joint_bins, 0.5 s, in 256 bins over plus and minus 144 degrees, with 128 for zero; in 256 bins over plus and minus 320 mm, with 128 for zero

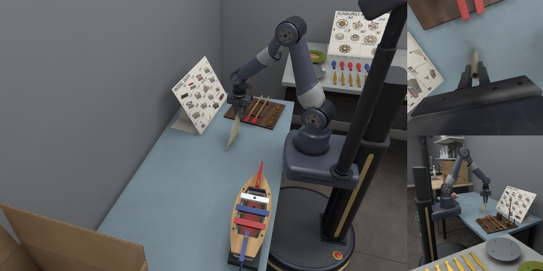R joints 21 33 102 0 45 -99, 423 -143 875, 0 0 -100, -98 21 0, 16. Torso joints 478. Base. Camera 234 1110 1788, 23 -74 -64, -97 -26 -4

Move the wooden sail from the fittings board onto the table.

128 128 128 128 127 128 0 128 128 128 128
